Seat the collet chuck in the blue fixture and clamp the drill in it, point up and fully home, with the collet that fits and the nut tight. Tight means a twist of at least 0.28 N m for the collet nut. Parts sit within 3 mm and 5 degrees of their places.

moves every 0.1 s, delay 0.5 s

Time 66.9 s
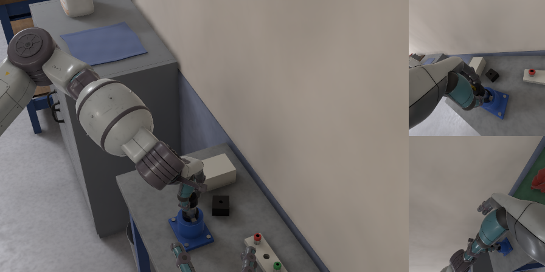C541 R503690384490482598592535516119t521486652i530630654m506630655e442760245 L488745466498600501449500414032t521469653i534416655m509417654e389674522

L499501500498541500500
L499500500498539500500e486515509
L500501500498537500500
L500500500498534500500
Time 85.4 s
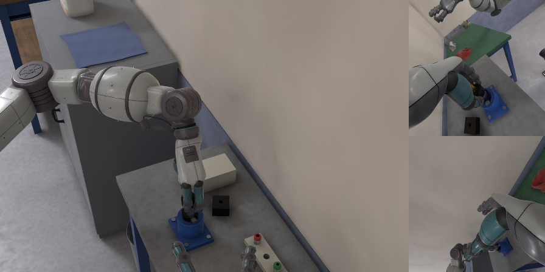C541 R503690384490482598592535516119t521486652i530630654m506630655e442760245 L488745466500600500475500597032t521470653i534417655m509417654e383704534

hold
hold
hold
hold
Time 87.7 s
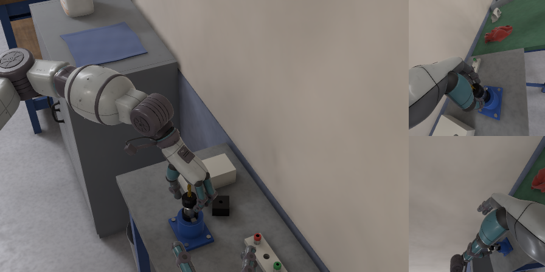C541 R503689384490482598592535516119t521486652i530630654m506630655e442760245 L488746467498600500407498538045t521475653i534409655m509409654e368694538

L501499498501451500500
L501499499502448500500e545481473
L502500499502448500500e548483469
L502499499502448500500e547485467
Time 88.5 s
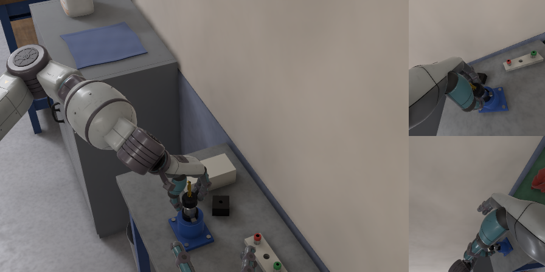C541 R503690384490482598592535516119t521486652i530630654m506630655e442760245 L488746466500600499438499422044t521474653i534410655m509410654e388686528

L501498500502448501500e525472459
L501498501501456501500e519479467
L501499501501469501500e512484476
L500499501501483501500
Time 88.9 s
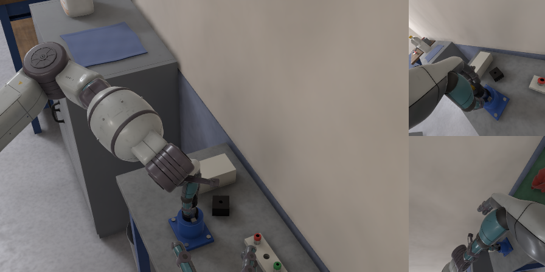C541 R503689384490482598592535516119t521486652i530630654m506630655e442760245 L488746466500600498508498400044t521474653i534410655m509410654e403674512

Le503496493
hold
L501499500500500500500
L501499500t500499500i500501500
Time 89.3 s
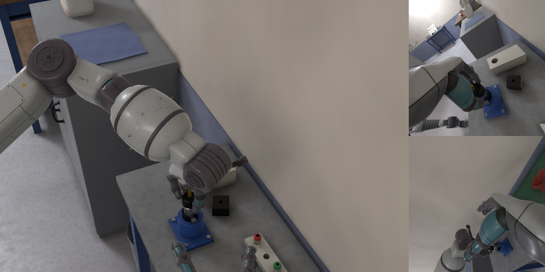C541 R504690384490482598592535516119t521486652i530630654m506630655e442760245 L488745466500600500564500423044t521474653i534410655m509410654e411664499

Lt500496500i500504500m500504500
Lt500495500i500505500m500505500
Lt500495500i500505500m500505500
Lt501500500i500505500m500505500
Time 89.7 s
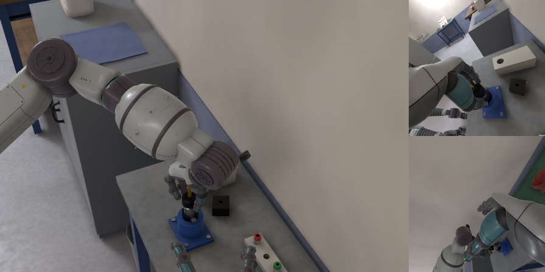C541 R503690384490482598592535516119t521486652i530630654m506630655e442760245 L488745466499600500568501427044t521474653i534410655m509410654e412663497

Lt500501500i500501500m500505500
Lt500495499i500503499m500501499
Lt501486497i499505498m500503498
Lt501484496i499506498m500504498
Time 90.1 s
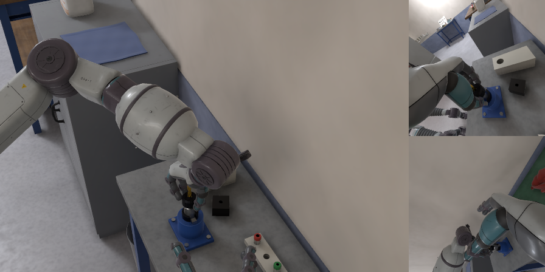C541 R503690384490482598592535516119t521486652i530630654m506630655e442760245 L488745466499600500568501427036t521471654i534414655m509414654e412663497

L500500500500506500500t501486497
L499500500500514500500i499507499m499505499
L499500500500528499500e487492509
L499500500500542499500t501486497i499508498m500506498
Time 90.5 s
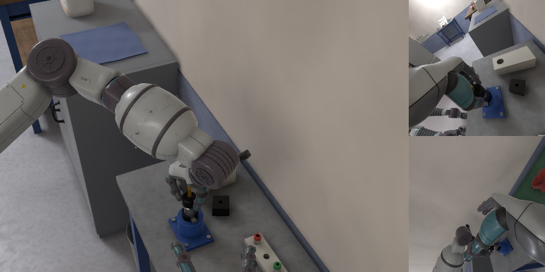C541 R503690384490482598592535516119t521486652i530630654m506630655e442760245 L488745467499600500568501427034t521471653i534416654m509416654e412663497

L499500500500551499500t501484497i499509498m500507498e472492523
L499500500499553500500t501482496i499510498e468507535
L499500500499553500500m500508498e466526546
L499501501499553499500m500508497e463542553
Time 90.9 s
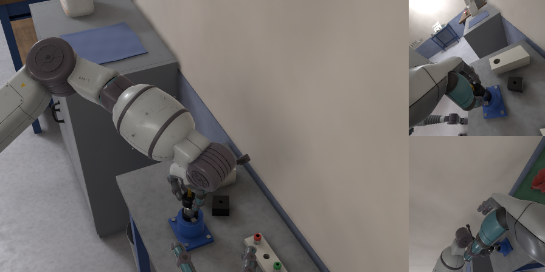C541 R503690384490482598592535516119t521486652i530630654m506630655e442760245 L488745466499600500552501414033t521469653i534415655m509416654e409662498

L499501501499554498500e458543551
L499500501499554499500
L499500500499552499500
L499500500498550499500e456523530
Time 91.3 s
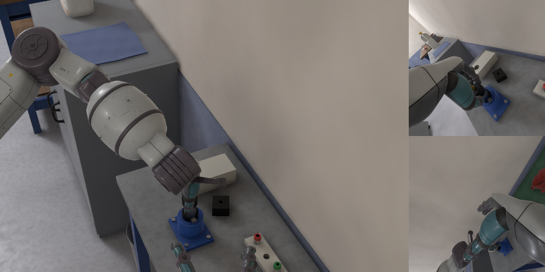C541 R503690384490482598592535516119t521486652i530630654m506630655e442760245 L488745466498600500480500402032t522468653i534415655m509416654e398665511

L499500500498547499500
L499500500498543499500
L499500500498541500500e478519514
L499500500498539500500
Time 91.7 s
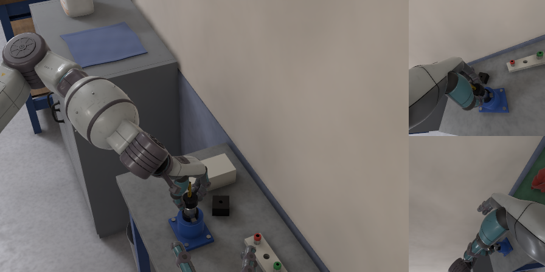C541 R503690384490483598592535516119t521486652i530630654m506630655e442760245 L488746467498600502418500443032t521468653i534415655m509416654e381679529

L499500500498537500500
L499500500498536500500e499516504
L500500500499529500500
L500500500499520501500
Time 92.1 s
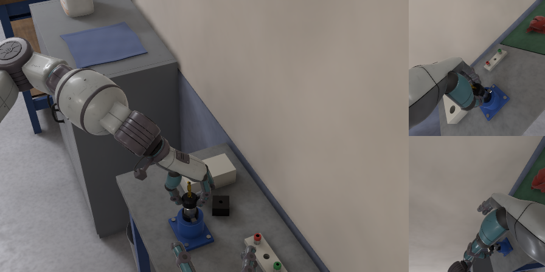C541 R503690384490483598592535516119t521486652i530630654m506630655e442760245 L488746467499600502400499504032t521468653i534415655m509416654e369687536

L500500499499514501500
L500500499499512501500
L499500500499512500500
L499500500500512500500
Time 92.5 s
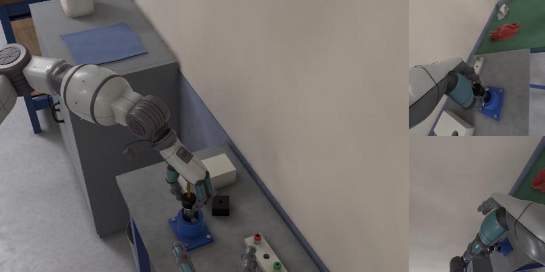C541 R503690384490483598592535516119t521486652i530630654m506630655e442760245 L488746467500600501414500551032t521468653i534415655m509416654e368693538

L499500500500512501500e507503498
L500500499500513501500
L500500499500513500500
L499500500500514500500
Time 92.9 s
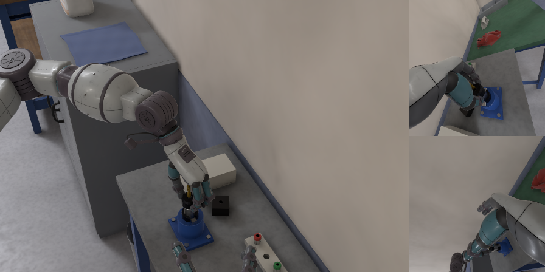C541 R503690384490483598592535516119t521486652i530630654m506630655e442760245 L488746466500600500425500567032t521468653i534416655m509416654e370697538

L499500500500514501500
L500500500500515501500e512504496
L500500500500515500500
L499500499500515500500
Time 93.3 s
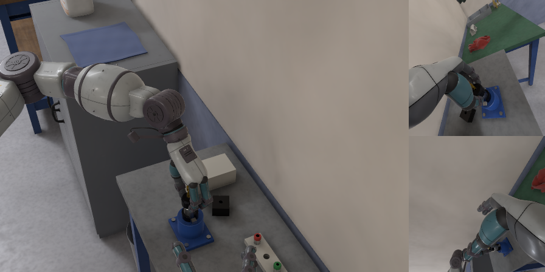C541 R503690384490482598592535516119t521486652i530630654m506630655e442760245 L488746466500600500439500579032t521468653i534416655m509416654e373699538

L499500499500515501500
L500500500500516501500e515500493
L500500500501517500500
L500500499501515500500
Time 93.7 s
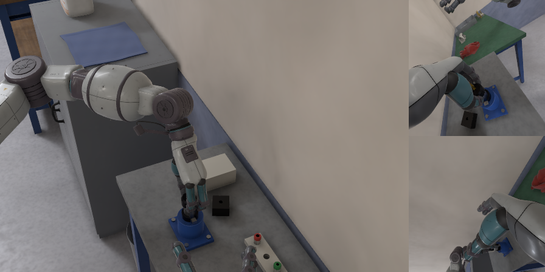C541 R503690384490482598592535516119t521486652i530630654m506630655e442760245 L488746466500600500457500590032t521468653i534416655m509416654e378701536

L499500500500508501500
Lt503482496i498510497
hold
hold
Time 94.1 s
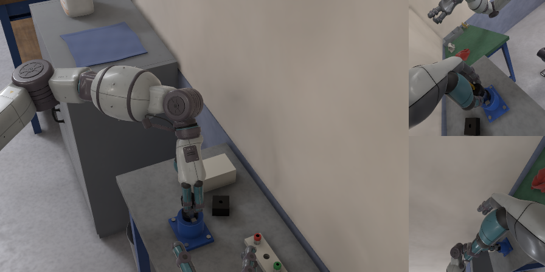C541 R503690384490482598592535516119t521486652i530630654m506630655e442760245 L488746466500600500479500598032t520468653i534416655m509416654e383702534

hold
L500500499500499500500t502489498i499506499m500505499
L500500499500496500500t500498500i500501500m500501500
L499500500500489500500t500501500i500499500m500499500
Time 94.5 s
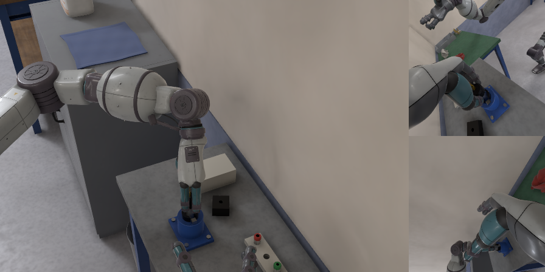C541 R503690384490482598592535516119t521486652i530630654m506630655e442760245 L488746466500600500486500599032t520469653i534416655m509416654e385703533

L499500500500481500500
Re501500500 L499500500500469500500t501500500i500499500m500499500e474490511
L499499500500460500500t501500500i500498500m500499500
L499499500500458499500t501503500i500495500m500496500
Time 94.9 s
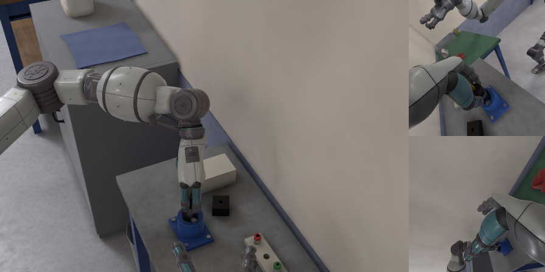C541 R503690384490482598592535516119t521486652i530630654m506630655e442760245 L488746466499600500485500599033t520470653i534416655m509416654e385703533

L500499500500460498500m500496500e473480507
L500500500500462499500
L500499500500463499500t501501500m500499500
L500499500500463499500
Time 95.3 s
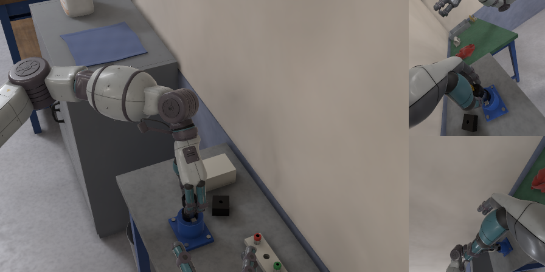C541 R503690384490482598592535516119t521486652i530630654m506630655e442760245 L488746466498600501447498585037t519472653i534414655m509413654e376699536

L500499500500463498500e498493499
L500499499500461498500e508509499
L500500500500458499500e518513496
L501500500501454499500
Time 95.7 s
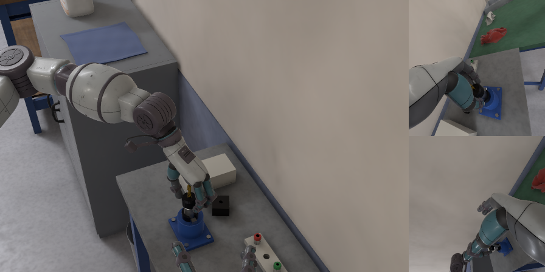C541 R503690384490482598592535516119t521486652i530630654m506630655e442760245 L488746466498600501411498545044t520474653i534410655m509409654e368692538

L502499500501451500500e533485483
L501499498501449500500
L501499499502448500500e546481471
L502500500502447500500
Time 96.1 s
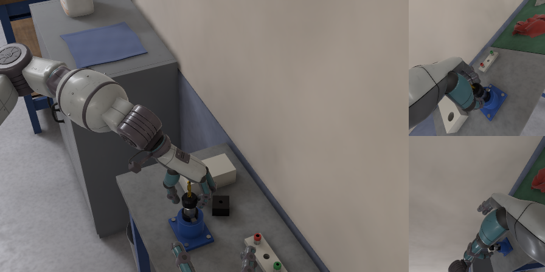C541 R503690384490483598592535516119t521486652i530630654m506630655e442760245 L488746466498600499400498491044t521474653i534410655m509409654e371693537

L502499500502447501500e546477463
L501500499502446501500e542465457
L501498499502446501500e536458454
L501498499502446501500e532462454
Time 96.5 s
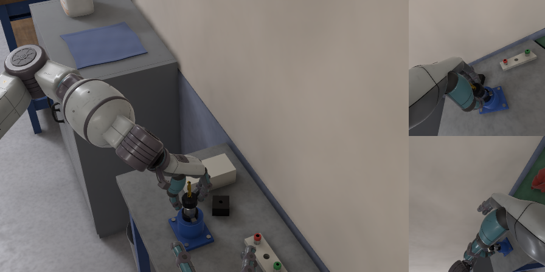C541 R503690384490482598592535516119t521486652i530630654m506630655e442760245 L488746466499600498431498427044t521474653i534410655m509409654e386687529

L501498501502446501500e527465455
L501498501502452501500e521475463
L501498501501465501500e514484474
L501499501501478500500e507489484
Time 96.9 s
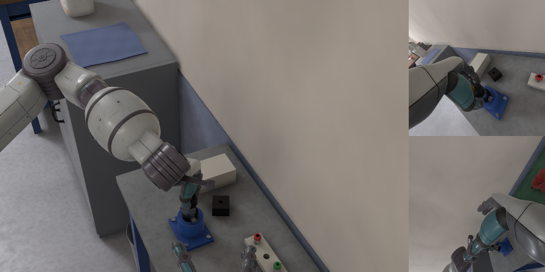C541 R503690384490482598592535516119t521486652i530630654m506630655e442760245 L488746466500600499501499400044t521474653i534410655m509409654e402676514

hold
L500499500500497500500
hold
hold
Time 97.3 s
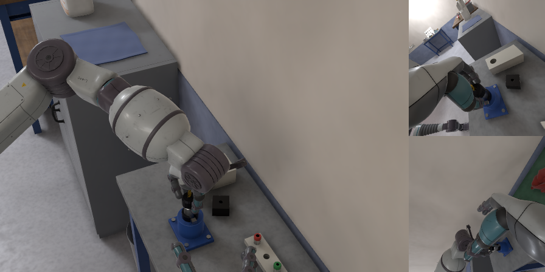C541 R503690384490482598592535516119t521486652i530630654m506630655e442760245 L488746466499600500561500421044t521474653i534410655m509409654e411665499

Lt501496500i500503500m500503500
Lt501494500i500505500m500505500
Li500505500m500505500
Lt500500499i500505500m500505500
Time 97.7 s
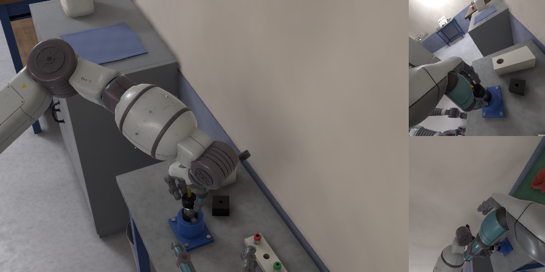C541 R503690384490482598592535516119t521486652i530630654m506630655e442760245 L488745466500600500568500427044t521474653i534410655m509409654e412664497

Lt500501500i500501500m500505500
Lt500499500i500501500m500500499
Lt501492499i500503499m500501499
L500500500t501485497i499506498m500504498
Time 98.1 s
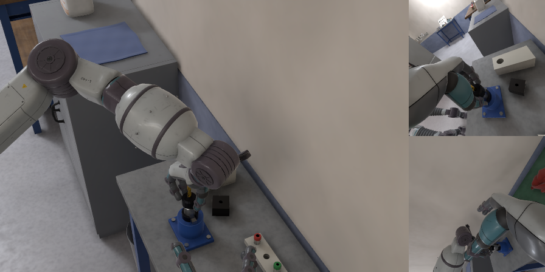C541 R503690384490482598592535516119t521486652i530630654m506630655e442760245 L488745466500600500568500427036t521471654i534414655m509414654e412664497

L500500500500503500500t501485497i499507499m500505499
L500500501500512500500i499507499m500506499e495495502
L499500501500524500500
L499500501500538500500t501486497e482491513
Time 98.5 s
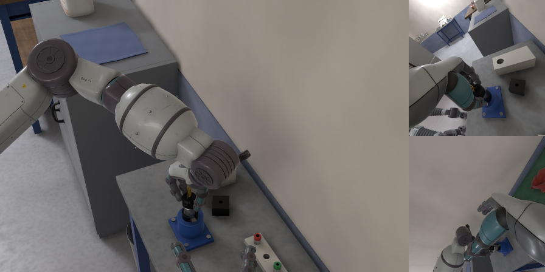C541 R503690384490482598592535516119t521486652i530630654m506630655e442760245 L488745466500600500568500427035t521471653i534415655m509416654e412664497

L500501500500548499500t501485497i499507498m500506498
L499501500500553499500t501483496i499508498e470504532
L499501500499554499500t501481495i499509497m499507497e466518542
L499501500499553499500e463531548
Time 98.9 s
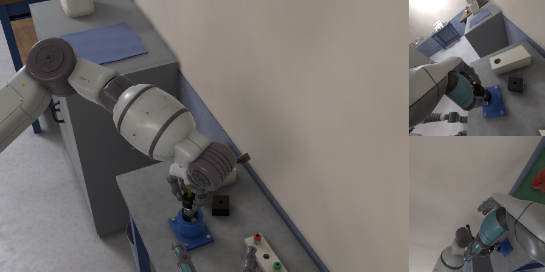C541 R503690384490482598592535516119t521486652i530630654m506630655e442760245 L488745467499600500555501416033t522470653i534416655m509417654e410663498

L499501500499553499500e460542551
L499500500499554499500t500483496m500508498
L499500500499553499500
L499500500499551499500
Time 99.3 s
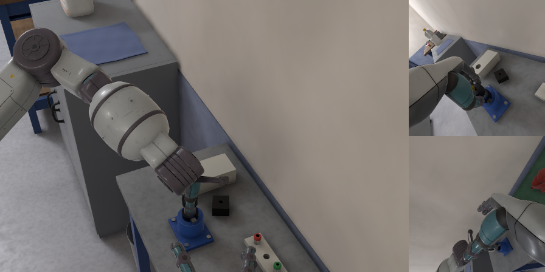C541 R503690384490482598592535516119t521486652i530630654m506630655e442760245 L488746467498600500485500401032t522469653i534416655m509417654e399664510

L499500500498548499500e461524526
L499500500498545499500
L499500500498542499500
L499500499498539499500e482516511
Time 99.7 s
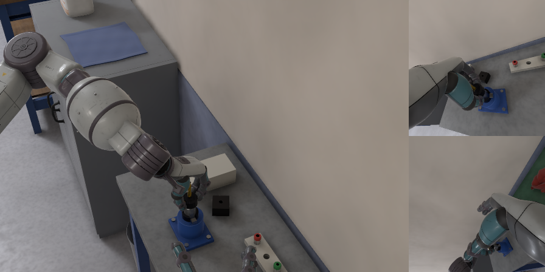C541 R503690384490483598592535516119t521486652i530630654m506630655e442760245 L488746467498600501421499439032t522468653i534415654m509416654e382678528

L499500500498538500500
L499500499498537500500
L500500500498531500500
L500500500498522500500
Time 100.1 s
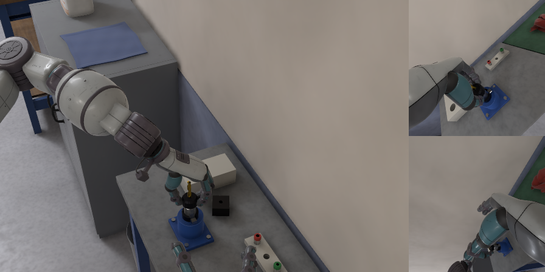C541 R503690384490483598592535516119t521486652i530630654m506630655e442760245 L488746467499600502400499499032t522468653i534415654m509416654e370687536

L500500499499515501500
L499500499499513501500t500486497i499509499m500507498e505504499
L499500499500513501500t500484496i498510498m500508497
L499500500500512501500t501486496i499509498
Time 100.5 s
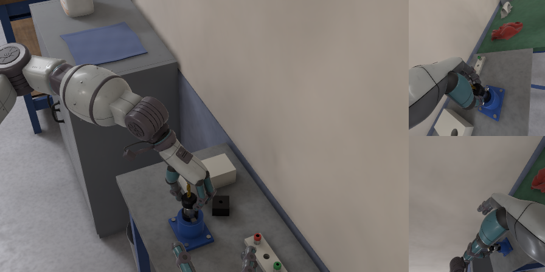C541 R503690384490483598592535516119t521486652i530630654m506630655e442760245 L488746467500600501413500549032t522468653i534415654m509416654e368693539

L500500499500512501500t501484496
L500500500500512500500t502482496i499509498m500508497
L499500500500513500500t501485497i498508498m500507498
L499500500500513500500t501488498i499506499m500505499
